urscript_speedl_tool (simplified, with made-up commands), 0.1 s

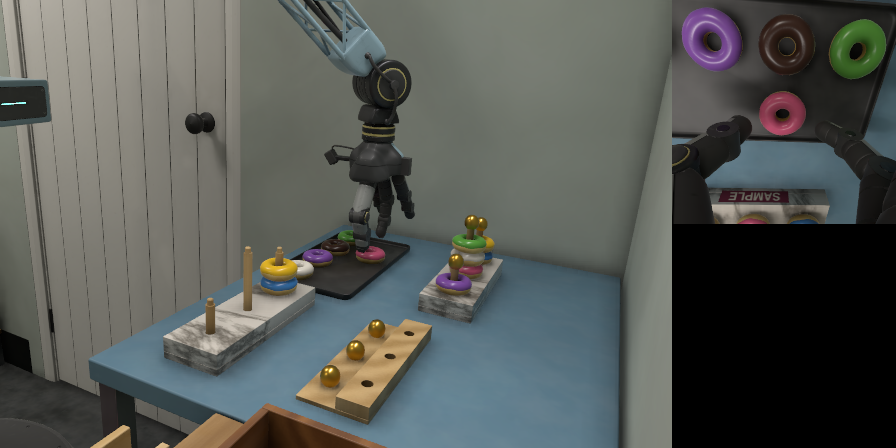R 85 307 989, 2 100 3, 45 -3 89, 64, tips 0 -45 176, 30 124 157, 0 42 178, -30 125 157. Camera 367, 1 28 96, 100 -5 0

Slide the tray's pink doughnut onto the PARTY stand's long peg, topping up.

speedl(in_tool([0.004, -0.006, 0.037, 0.00, 0.00, 0.00]), a=5)
rq_move(147)
set_thumb([0.000, 0.000, 0.000])
set_index([0.000, 0.000, 0.000])
set_middle([0.000, 0.000, 0.000])
set_ring([0.000, 0.000, 0.000])
